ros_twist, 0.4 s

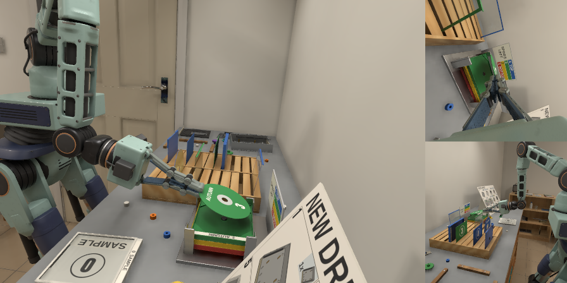R 538 -250 915, 96 1 -29, 29 0 96, 0. Base. Camera 628 -742 1178, -11 95 -29, 99 14 7

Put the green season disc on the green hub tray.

twist: {linear: {x: 0.003, y: 0.000, z: -0.071}, angular: {x: -0.01, y: -0.15, z: 0.00}}
gripper: {position: 0.000}
cmd_vel: {linear: {x: 0.000, y: 0.000}, angular: {z: 0.000}}
